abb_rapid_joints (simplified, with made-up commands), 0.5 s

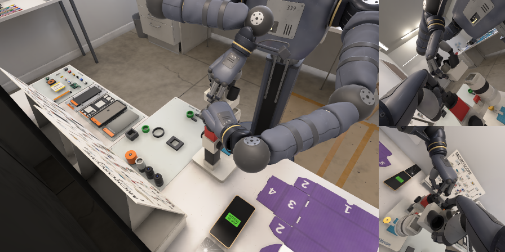R joints 98 15 -89 114 63 -108 96, 476 -21 289, -2 -20 -98, 99 -11 0, 52, tips 15 12 125, 24 79 125, 6 79 125, -11 43 56, -22 42 51. L joints 73 15 -62 48 134 -96 -92, 558 4 266, -27 -51 -82, 50 65 -57, 0, tips 21 -44 80, 18 -47 124, 6 -44 74, -10 -40 66, -22 -39 60. Torso joints 742. Base. Camera 942 232 754, -50 -42 -75, -59 80 -5
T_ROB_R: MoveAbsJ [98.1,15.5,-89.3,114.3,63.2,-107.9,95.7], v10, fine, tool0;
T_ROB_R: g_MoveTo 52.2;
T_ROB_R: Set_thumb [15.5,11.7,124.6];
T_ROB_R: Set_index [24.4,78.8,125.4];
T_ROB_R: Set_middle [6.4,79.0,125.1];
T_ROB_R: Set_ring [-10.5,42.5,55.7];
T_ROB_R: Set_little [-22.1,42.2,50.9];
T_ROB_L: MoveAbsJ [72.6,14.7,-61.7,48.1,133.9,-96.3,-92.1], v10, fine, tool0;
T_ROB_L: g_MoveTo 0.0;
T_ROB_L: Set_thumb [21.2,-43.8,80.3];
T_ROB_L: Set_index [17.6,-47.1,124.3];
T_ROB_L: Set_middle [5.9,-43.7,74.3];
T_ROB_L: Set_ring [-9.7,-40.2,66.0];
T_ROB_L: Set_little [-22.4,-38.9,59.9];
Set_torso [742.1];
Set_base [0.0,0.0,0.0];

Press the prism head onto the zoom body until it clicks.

T_ROB_R: MoveAbsJ [104.2,8.2,-97.0,112.0,68.6,-102.4,103.9], v100, fine, tool0;
T_ROB_R: g_MoveTo 37.7;
T_ROB_R: Set_thumb [17.1,41.7,118.5];
T_ROB_R: Set_index [22.8,63.2,122.6];
T_ROB_R: Set_middle [5.9,64.4,121.1];
T_ROB_R: Set_ring [-10.8,42.8,55.4];
T_ROB_R: Set_little [-21.4,41.4,51.5];
T_ROB_L: MoveAbsJ [72.5,15.0,-61.7,48.6,133.9,-96.1,-92.0], v10, fine, tool0;
T_ROB_L: Set_thumb [21.7,-44.6,81.1];
T_ROB_L: Set_index [17.5,-48.0,124.9];
T_ROB_L: Set_middle [5.9,-43.4,74.2];
T_ROB_L: Set_ring [-9.8,-40.3,66.2];
T_ROB_L: Set_little [-22.2,-39.0,60.5];
